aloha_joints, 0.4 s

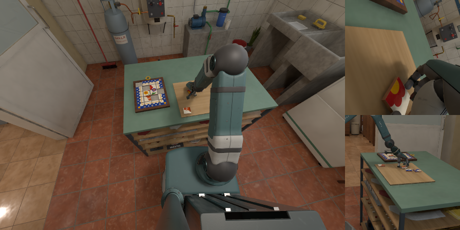R joints -1 40 113 -14 -32, 631 5 12, 15 -31 -94, 90 44 0, 29, tips 16 17 108, 16 78 109, 6 44 71. Torso joints 608. Base. Camera 7 172 723, 50 -1 -87, -2 -100 0
[-0.017, 0.692, 1.965, -0.244, -0.556, 0.30, 0.016, 0.017, 0.108, 0.016, 0.078, 0.109, 0.006, 0.044, 0.071, 0.608, 0.000, 0.000, 0.000]

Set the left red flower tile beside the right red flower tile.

[-0.041, 0.699, 2.026, -0.408, -0.795, 0.26, 0.016, 0.020, 0.108, 0.016, 0.074, 0.109, 0.006, 0.044, 0.071, 0.608, 0.000, 0.000, 0.000]
